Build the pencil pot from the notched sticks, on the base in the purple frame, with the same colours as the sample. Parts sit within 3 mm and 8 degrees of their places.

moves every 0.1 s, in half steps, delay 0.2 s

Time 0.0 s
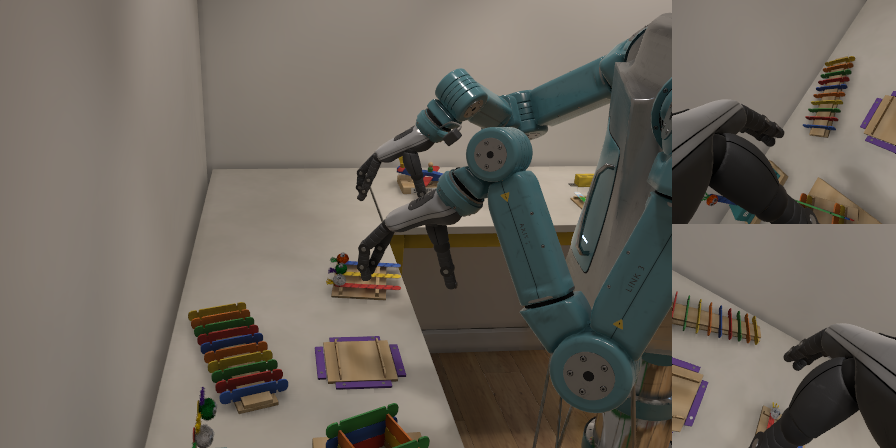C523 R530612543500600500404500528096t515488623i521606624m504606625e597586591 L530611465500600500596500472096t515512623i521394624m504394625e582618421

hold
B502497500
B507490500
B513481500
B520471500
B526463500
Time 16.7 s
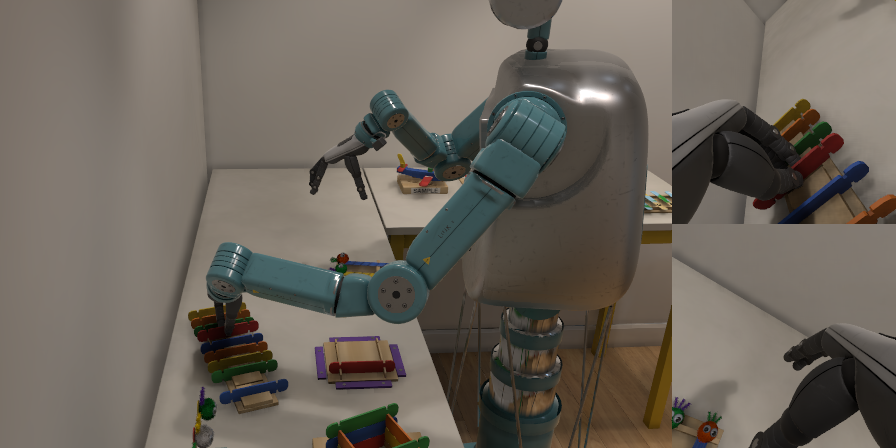C523 R505638616500600500404500528096t515488623i521606624m504606625e573628652 L454673531496600508537509407000t515459624i524446625m506445625e530631486

L600474493500512498500
L610490493500516498500
L613496494500518498500
L613500494500518498500
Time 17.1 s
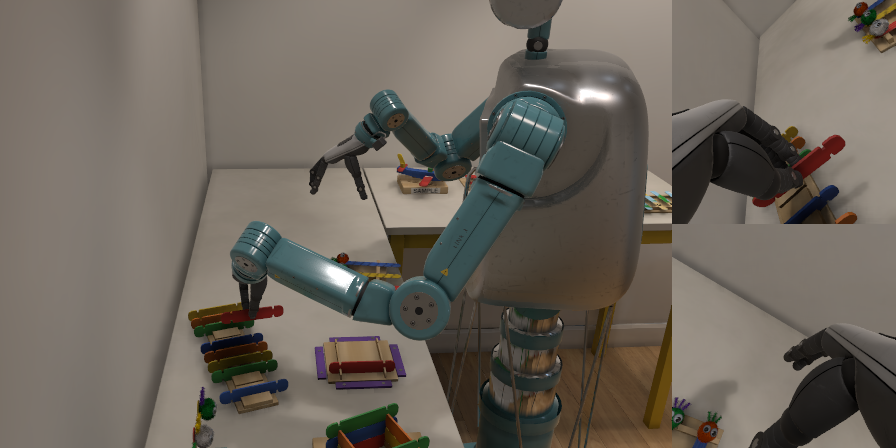C523 R505638616500600500404500528096t515488623i521606624m504606625e573628652 L471665530497600508531508405000t515460625i524446626m507445625e543636478

L613500494500518498500e578514468
L613502494500516498500
L611506495500516498500
L599520495500514498500
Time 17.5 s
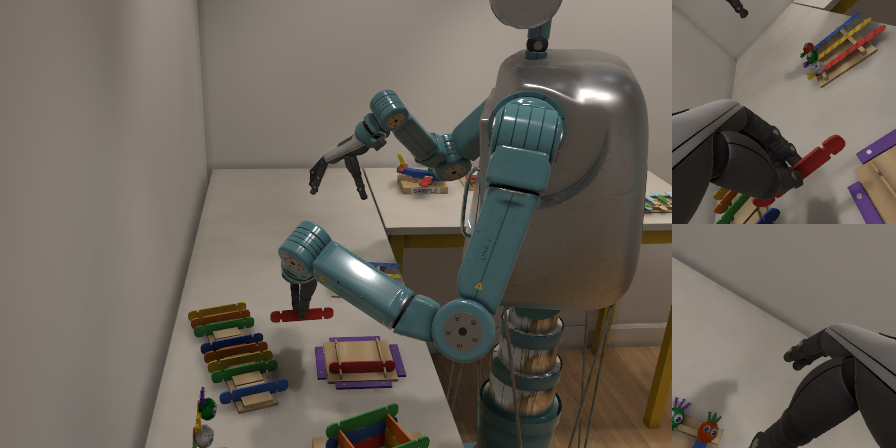C523 R505638616500600500404500528096t515488623i521606624m504606625e573628652 L494664529498600507519508402000t515460625i524446626m507445625e560639470

L582536494502510498500
L550542497502506498500e552500495
L520536499500504500500e527504505
L504522501t502489496
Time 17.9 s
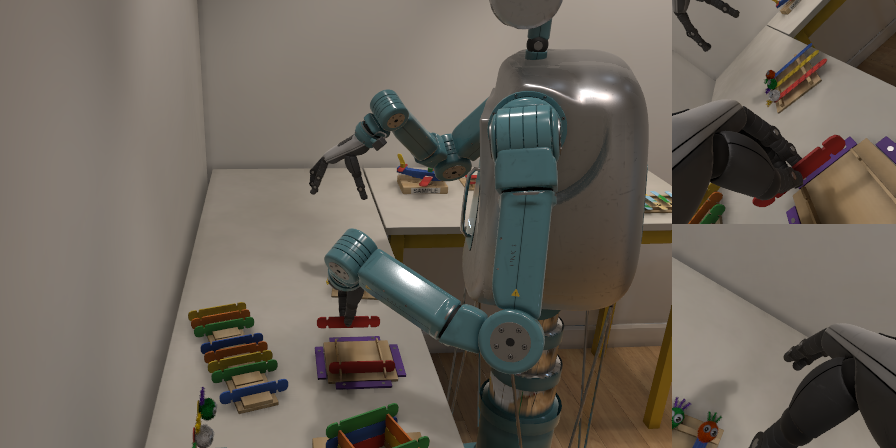C523 R505638616500600500404500528096t515488623i521606624m504606625e573628652 L512668528499600508511508401000t515460625i524446626m507445625e572638466

L500508500
hold
hold
L500500500
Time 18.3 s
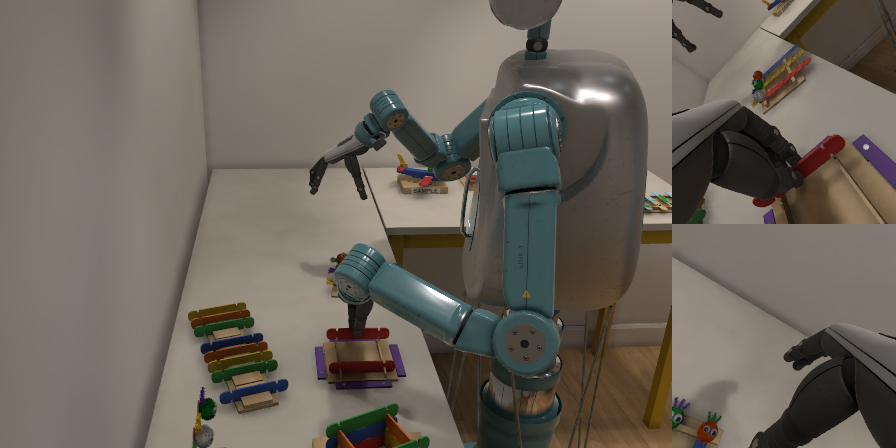C523 R505638616500600500404500528096t515488623i521606624m504606625e573628652 L515673527499600508509508401000t516459624i524446626m507445625e576639466

L500502500
L500506500502496500500
L500512498502490502500
L500516498
L500518500
L500518500
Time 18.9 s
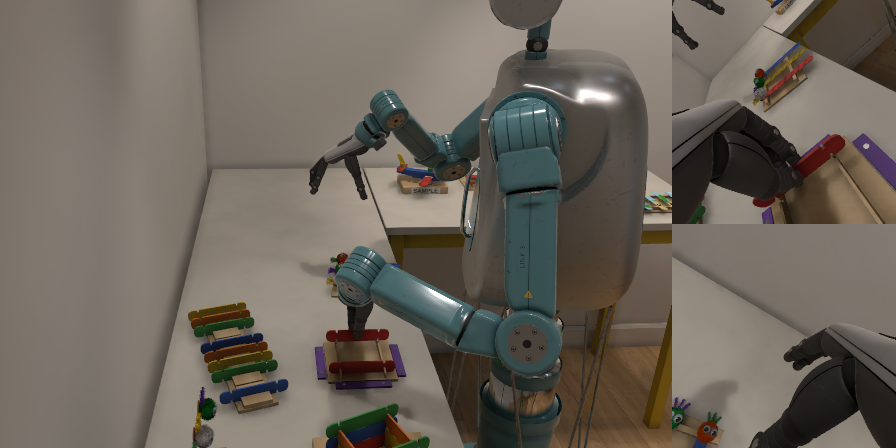C523 R505638616500600500404500528096t515488623i521606624m504606625e573628652 L515675527498600509513509401000t516459624i524446626m507445625e578639467

L500514500
L502508500
hold
hold
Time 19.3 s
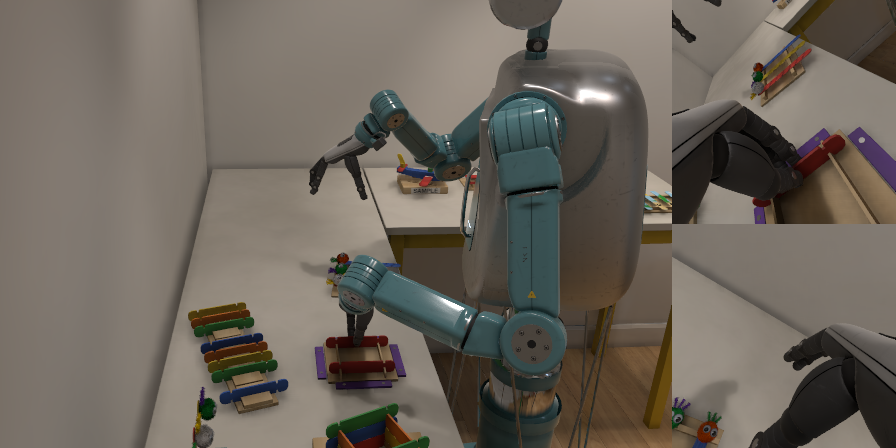C523 R505638616500600500404500528096t515488623i521606624m504606625e573628652 L515678527498600509513509401000t516459624i524446626m507445625e578639467

hold
Lt501495498i499503499m500503499
Lt500501500i500501500m500501500
Li500499500m500499500
Lt500501500i500498500m500498500
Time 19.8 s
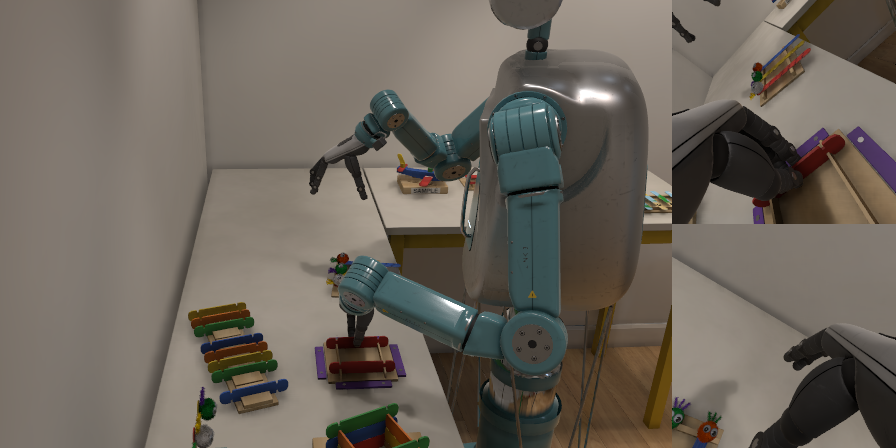C523 R505638616500600500404500528096t515488623i521606624m504606625e573628652 L515678527498600509513509401000t515460624i524446626m507445626e579639467

Lt500502500i500497500m500497500
Lt500503500i500497500m500497500
Lt500504500i500496500m500497500
hold
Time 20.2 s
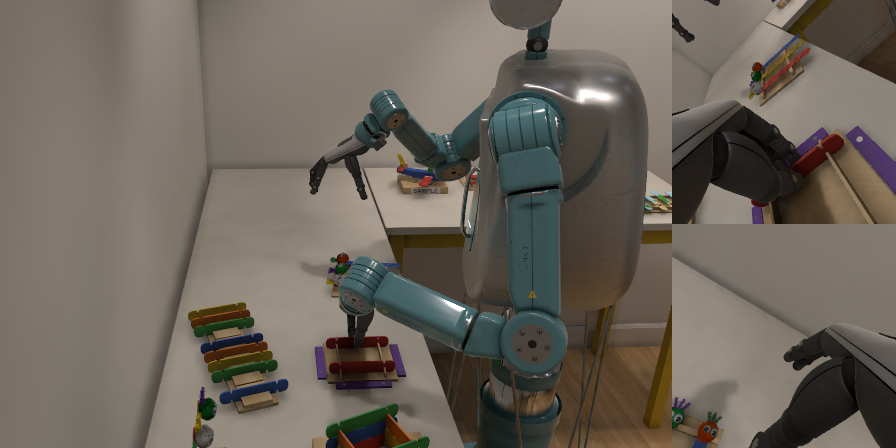C523 R505638616500600500404500528096t515488623i521606624m504606625e573628652 L515678527498600509513509401004t515462625i524444626m507443626e579639467

Li500499500
hold
L498492500i499500500m499501500
L498478500
L485464495500498500500
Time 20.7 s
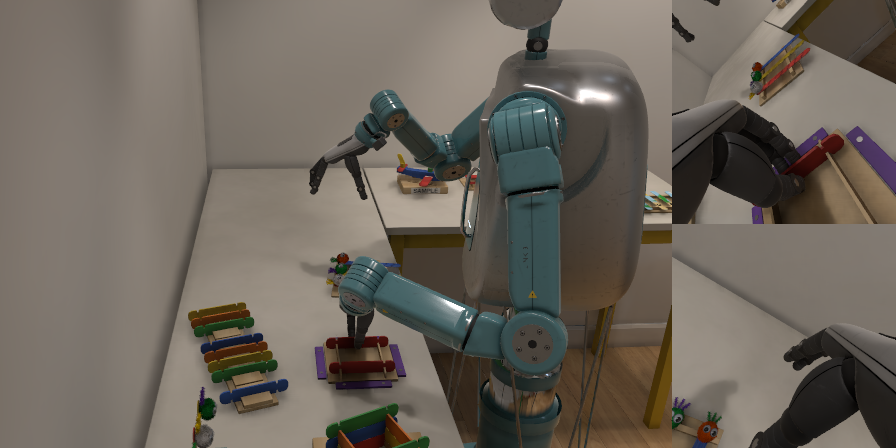C523 R505638616500600500404500528096t515488623i521606624m504606625e573628652 L515678527498600509513509401010t515465624i524441626m507440626e579639467

L461454487500494500500
L431460478500492500500
L409478469500488500500e432498506
L396494465500486498500e429498512
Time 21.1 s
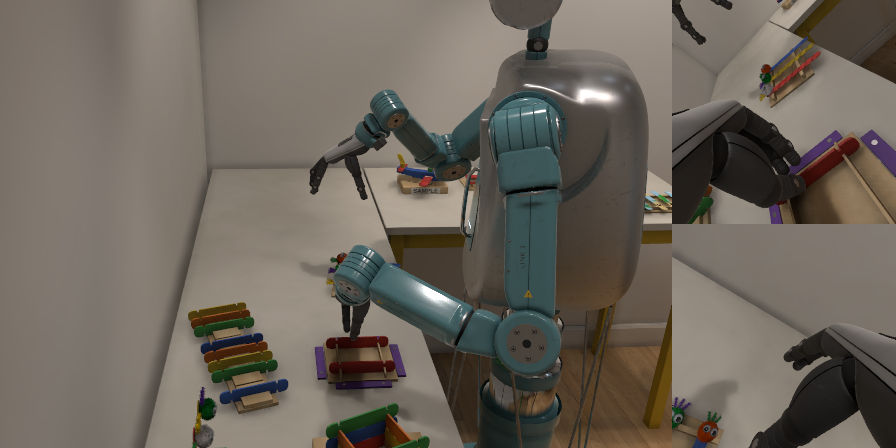C523 R505637616500600500404500528096t515488623i521606624m504606625e573628652 L509670525498600509516509402009t515465624i523441626m506441626e571638466

L395500466500484500500
L394500464500482500500
L394500464500484500500
L396502465500486500500
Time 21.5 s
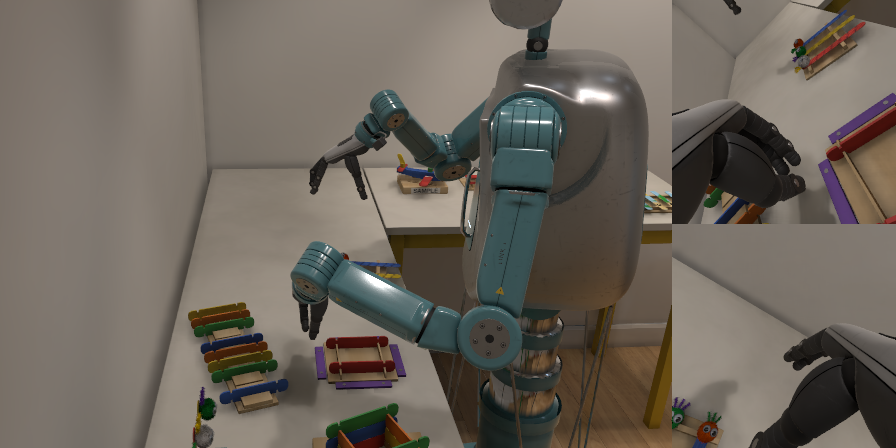C523 R505638616500600500404500528096t515488623i521606624m504606625e573628652 L491669519498600508525509404009t515465624i523441626m506441626e560638468

L403506468498488500500
L420508473498490500500
L448512483
L474512490500498502500
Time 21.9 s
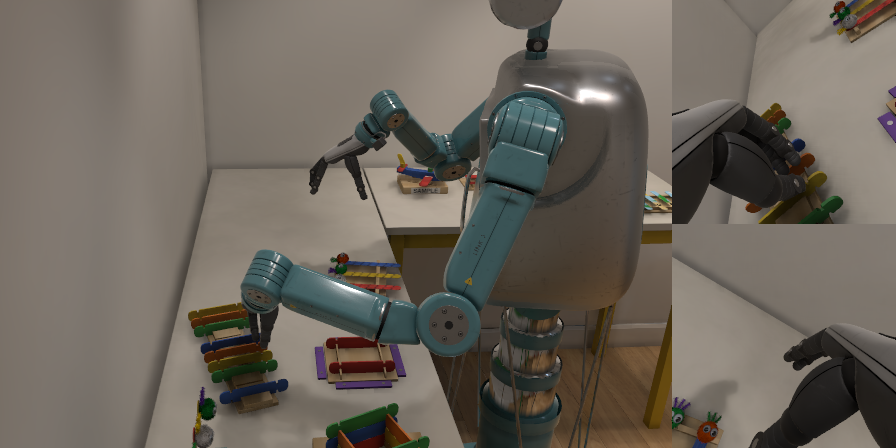C523 R505638616500600500404500528096t515488623i521606624m504606625e573628652 L469670512498600508535509407009t515465624i523441626m506441626e544633470

L489506496500498502500
hold
hold
hold
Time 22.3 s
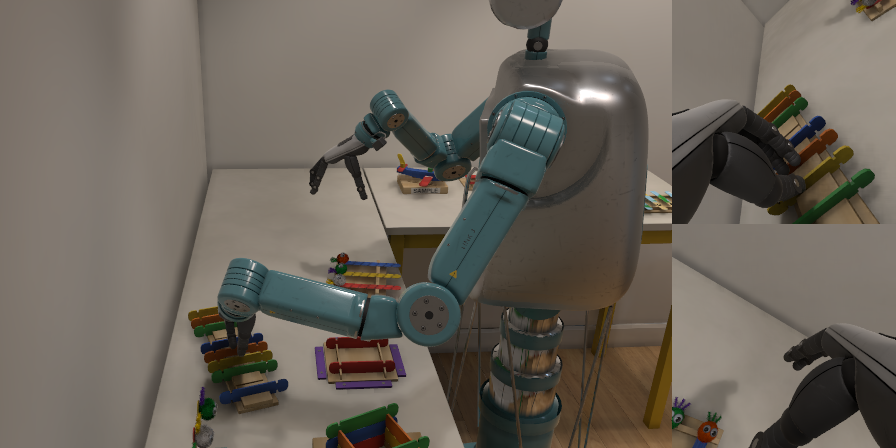C523 R505638616500600500404500528096t515488623i521606624m504606625e573628652 L461672509497600508537509408009t515465624i523441626m506441626e538631472

L502516502
L502528502
L502530500
L500524500t500497500i500504500m500503500
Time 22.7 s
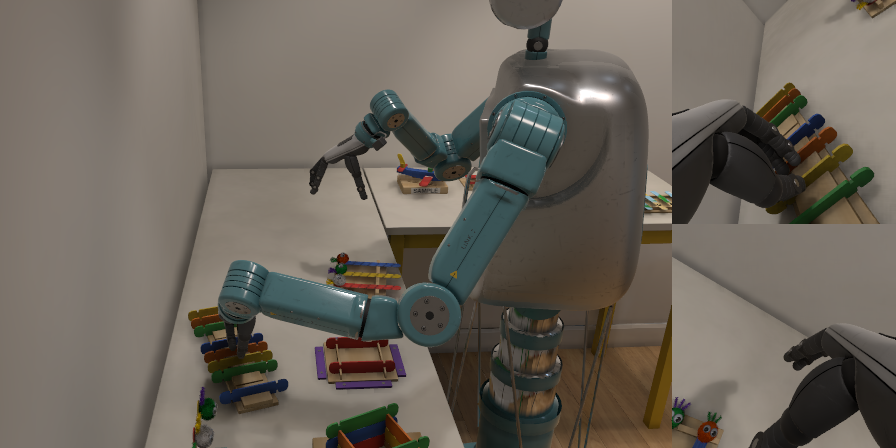C523 R505638616500600500404500528096t515488623i521606624m504606625e573628652 L462674509497600508537509408009t515465624i523441626m506441626e539632473

L500514500t500495500i500506500m500505500
Lt500495500i500506500m500506500
Lt500495500i500506500m500506500
L500498500t500499499i500502499m500501499
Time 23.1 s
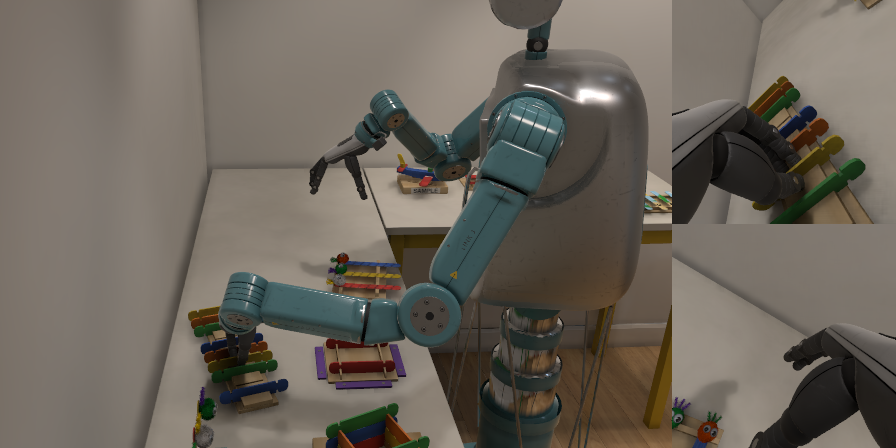C523 R505638616500600500404500528096t515488623i521606624m504606625e573628652 L462677509497600508537509408001t515462625i524445626m506446626e539632473

L500488500t500494498i499503498m500502498
L504474501500502500500t501490496i499504498m500503497
L517454503500510500500t501488496i499505498m500504498
L538442506500524500500t501490496
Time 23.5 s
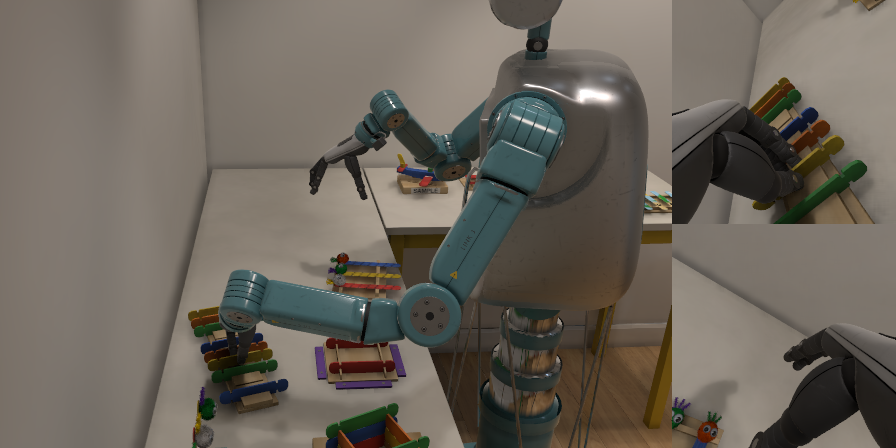C523 R505638616500600500404500528096t515488623i521606624m504606625e573628652 L462675509497600508537509407000t515461624i524447625m506447625e539632473

L564452507500546500500m500505498e509494480
L587472511500566500500
L596486514500580498500
L596494514500586498500
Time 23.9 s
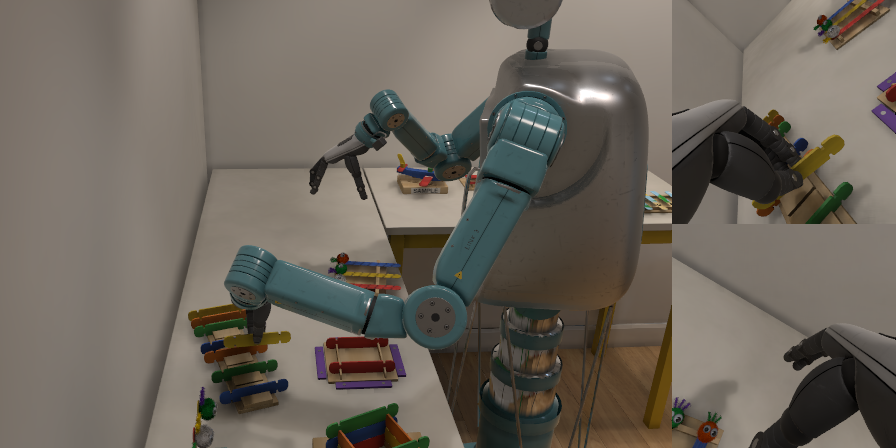C523 R505637615500600500404500528096t515488623i521606624m504606625e573628652 L472666511498600508514509401000t515460624i524447625m507447625e540631469

L590496513500588500500e485474470
L588498513500588500500e474458458
L588500513500588498500e466448459
L590502513500588498500e464448470
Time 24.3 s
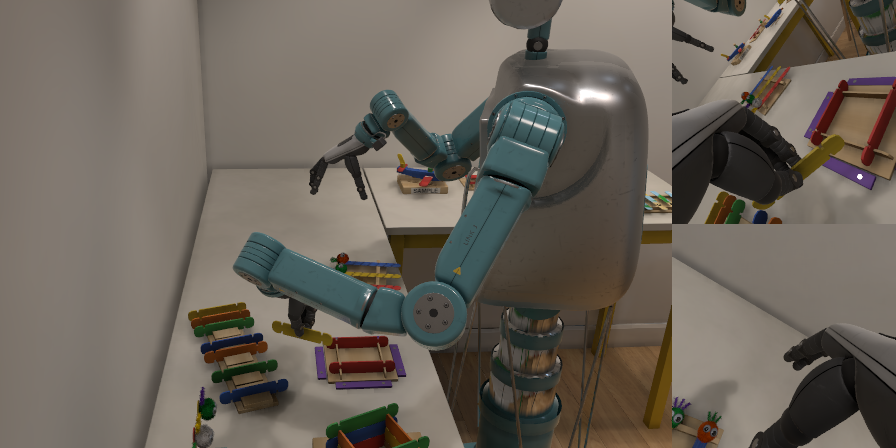C523 R505638616500600500404500528096t515488623i521606624m504606625e573628652 L494664514503600507448507415000t515461624i524447625m507447625e539625462

L596502514500588498500e466458482
L598502513502584498500e470468493
L594510514502572498500e476478500
L583520512500558498500e485494509
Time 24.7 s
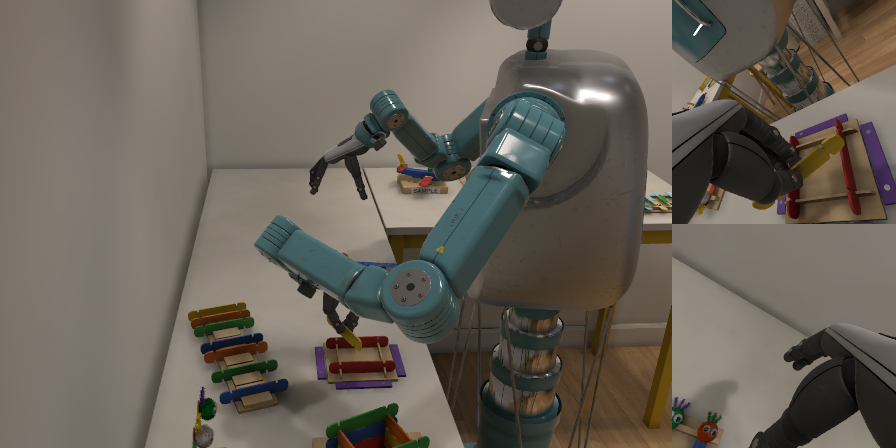C523 R505638616500600500404500528096t515488623i521606624m504606625e573628652 L511665517506600503411507455000t515461624i524447625m507447625e534618458

L556526506500538498500
L525526504500518498500
L506518501
hold
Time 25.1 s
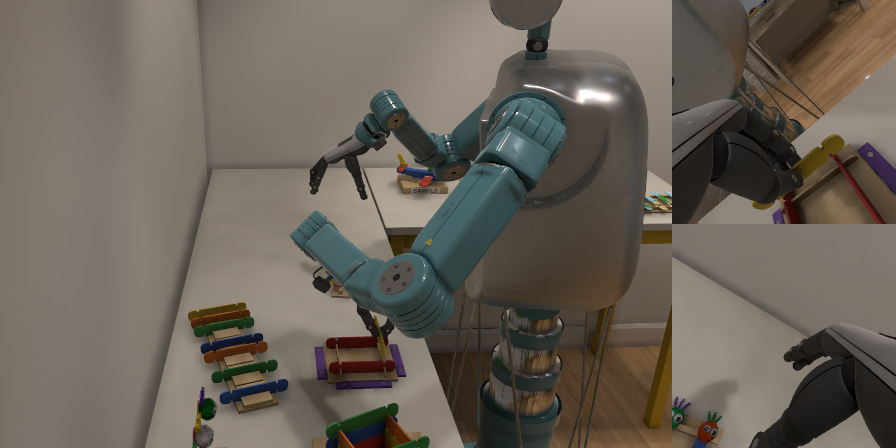C523 R505638616500600500404500528096t515488623i521606624m504606625e573628652 L526669518508600500401508490000t515461624i524447625m507447625e531617459

L500500500
hold
L500500500t502490497
L498506500504500501500
L496512501506498501500
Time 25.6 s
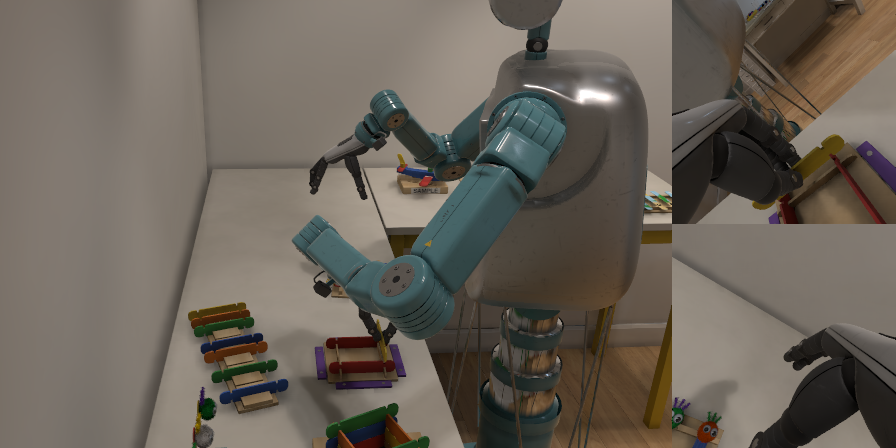C523 R505638616500600500404500528096t515488623i521606624m504606625e573628652 L526670519508600500401508490000t515461624i524447625m507447625e531617459

L496516501
L500518500
L502518500
L500514500
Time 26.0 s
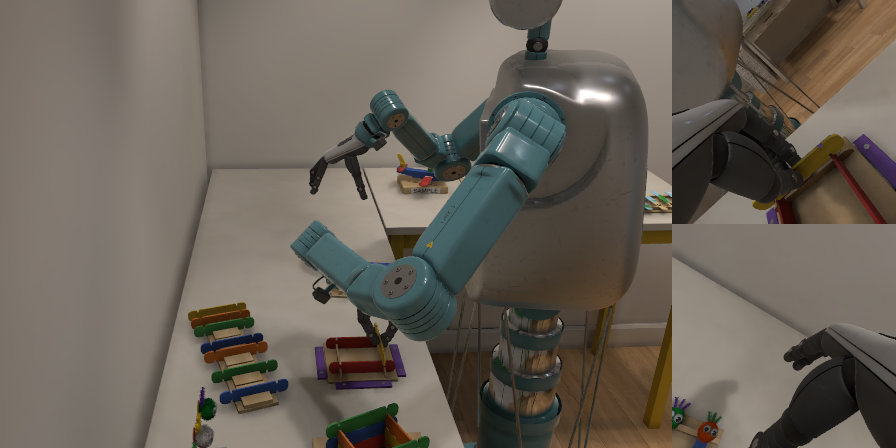C523 R505638616500600500404500528096t515488623i521606624m504606625e573628652 L525673519508600503401508489000t516461624i524447625m507447625e532618459

L500510500
hold
hold
hold
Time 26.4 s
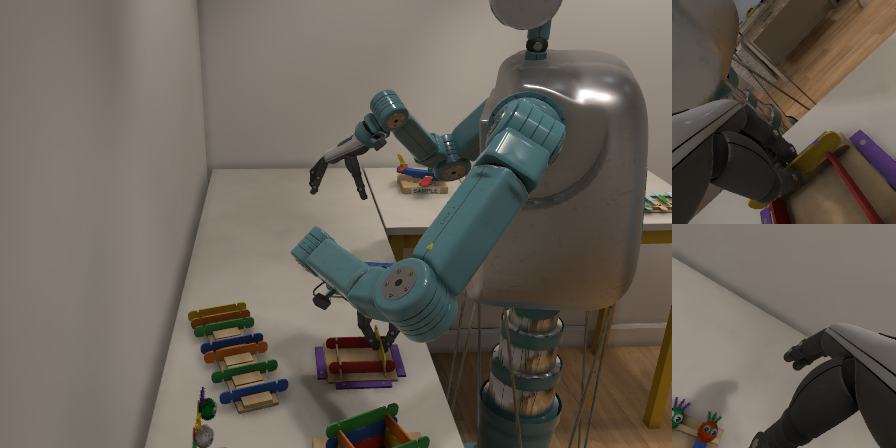C523 R505638616500600500404500528096t515488623i521606624m504606625e573628652 L525675519508600503401508490000t516460624i524447625m507447625e532618460

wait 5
L500492500
L500484500
L498478500
L500476500
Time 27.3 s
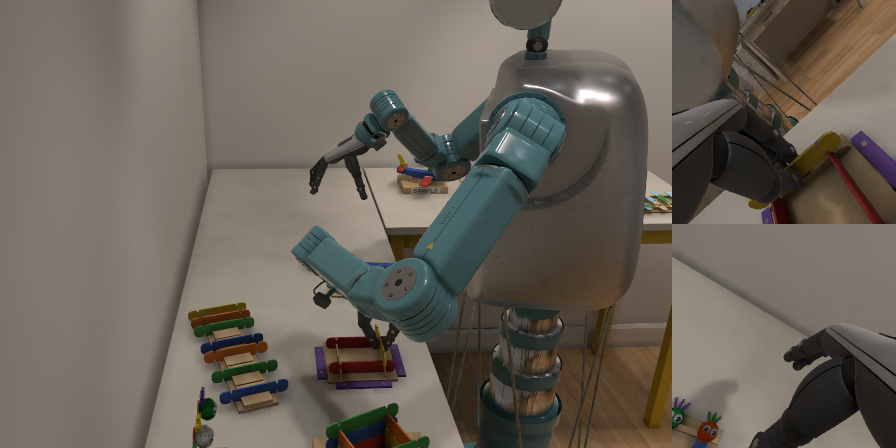C523 R505638616500600500404500528096t515488623i521606624m504606625e573628652 L525674519508600503401508489000t516460624i524447625m507447625e532618459

L500484500
L500494500
hold
hold
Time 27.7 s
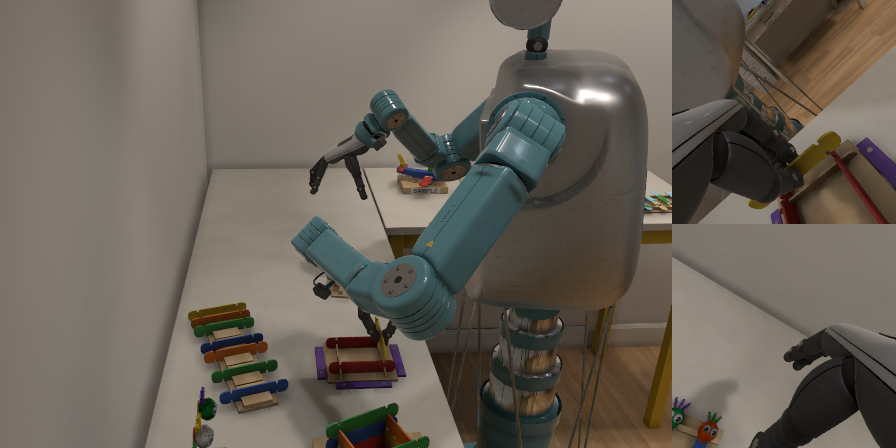C523 R505638616500600500404500528096t515488623i521606624m504606625e573628652 L525670519508600503401508490000t516460624i524447625m507447625e531617459

L500512500
L500522500502500502500
L500524500
L500520498
L500518500
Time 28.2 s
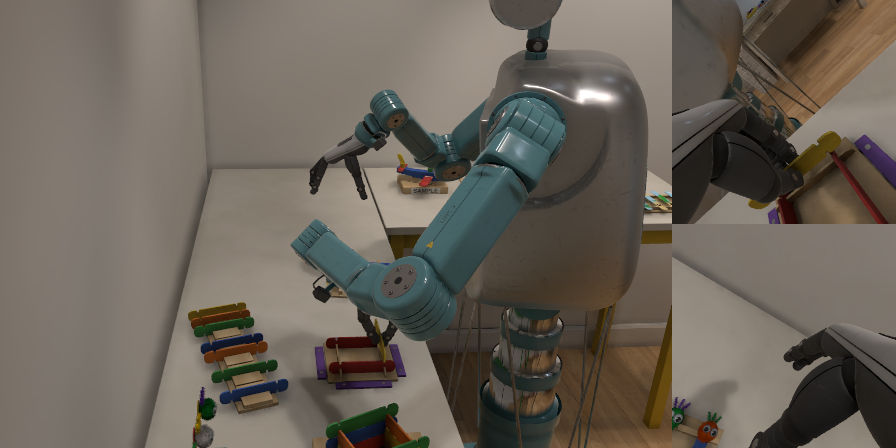C523 R505638616500600500404500528096t515488623i521606624m504606625e573628652 L525673519507600504401507490000t516460624i524447625m507447625e532618459

L500514500
L500510500
hold
hold
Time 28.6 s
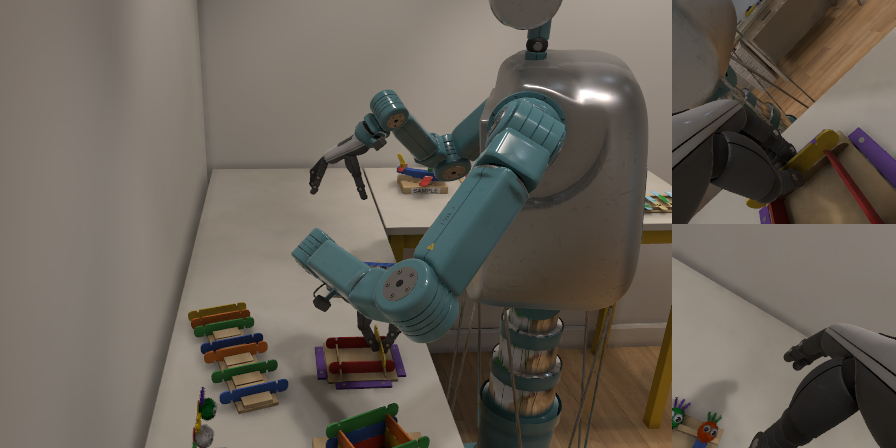C523 R505638616500600500404500528096t515488623i521606624m504606625e573628652 L525676519507600504401507490000t516460624i524447625m507447625e532619459

hold
hold
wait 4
L500494500m499506497
L500484500
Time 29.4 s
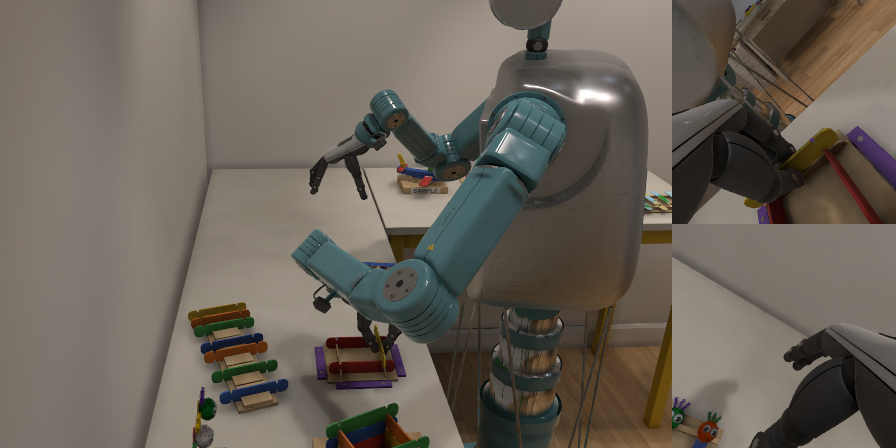C523 R505638616500600500404500528096t515488623i521606624m504606625e573628652 L525677519507600504401507490000t516460624i524447625m507447625e533619459

L500476500
L500476500
L500484500
hold
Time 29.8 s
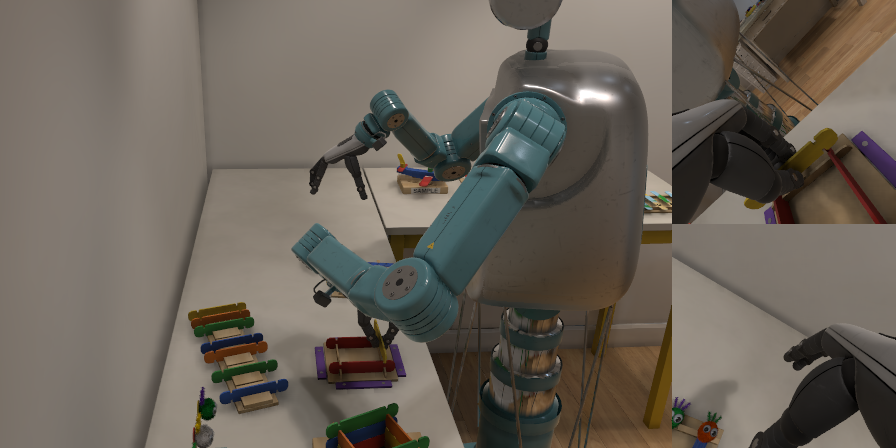C523 R505638616500600500404500528096t515488623i521606624m504606625e573628652 L525673519507600504401507490000t516461624i524447625m507447625e532618459

hold
hold
L502512500502500502500
L502524500
L502526498502500502500
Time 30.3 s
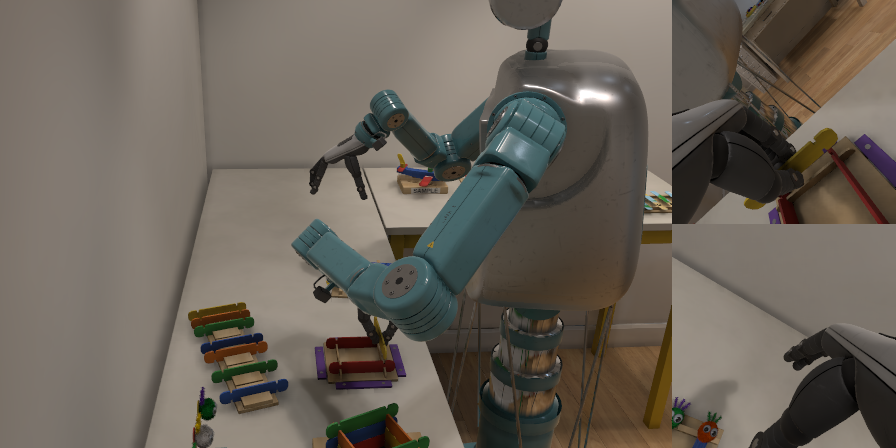C523 R505638616500600500404500528096t515488623i521606624m504606625e573628652 L525672519507600504401507490000t516461624i524447625m507447625e532617458

L500522500
L502516500
L500514500
hold
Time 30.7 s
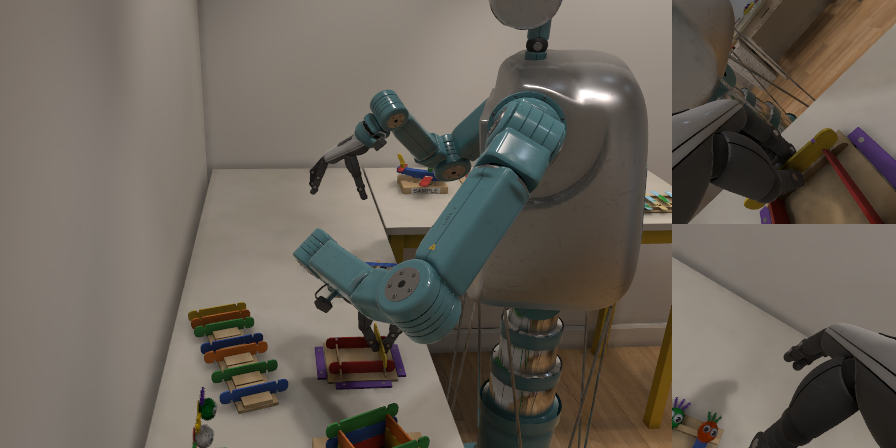C523 R505638616500600500404500528096t515488623i521606624m504606625e573628652 L525677519506600506401506490000t516461624i524447626m507447625e533619459

L500506500
hold
hold
Lt500490497m499504498
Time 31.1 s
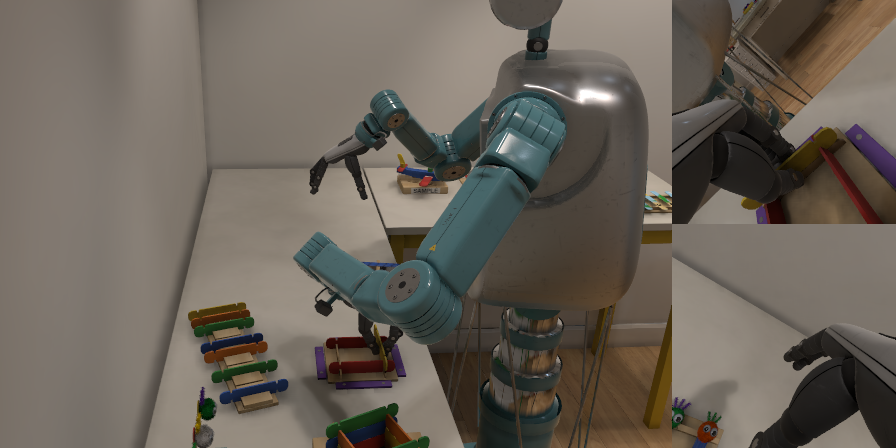C523 R505638616500600500404500528096t515488623i521606624m504606625e573628652 L526678519506600506401506490000t516461624i524447625m507448625e533619459

hold
hold
L500498500
L500488500
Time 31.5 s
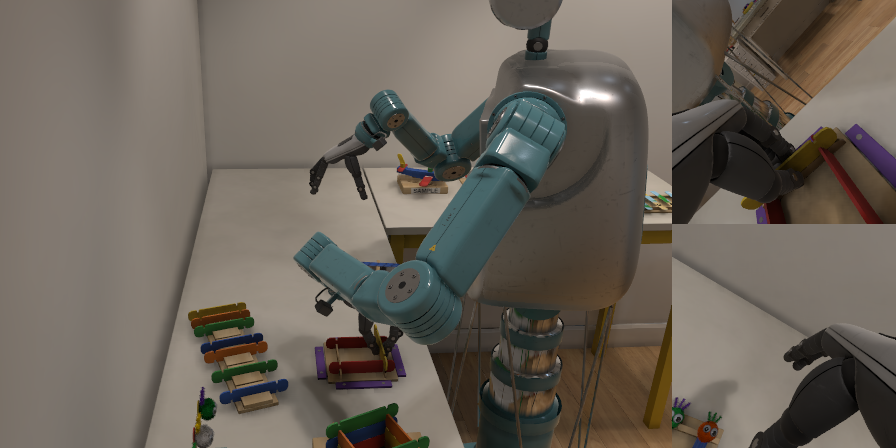C523 R505638616500600500404500528096t515488623i521606624m504606625e573628652 L526678519506600506401506490000t516461624i524447625m506447625e533619459

L500480500
L500474500
L500482500
hold
